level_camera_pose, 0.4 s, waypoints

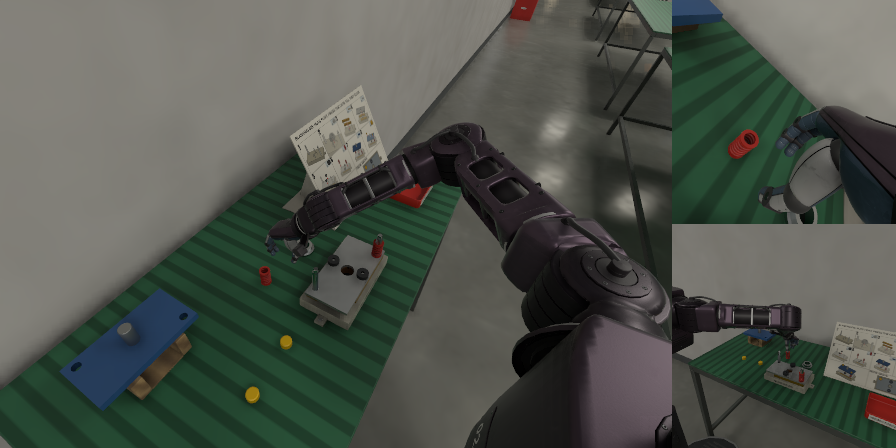R -92 598 512, -1 100 0, -87 -1 49, 41, tips 12 12 104, 20 66 105, 6 66 105, -9 33 56, -18 33 50. Base. Camera 1493, 4 69 72, 100 -5 0
R477650378499600500413499549041t500500500i500500500m500500500r500500500l500500500 B500500500

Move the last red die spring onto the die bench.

R515635386499600500413499548041m500501500l501500499
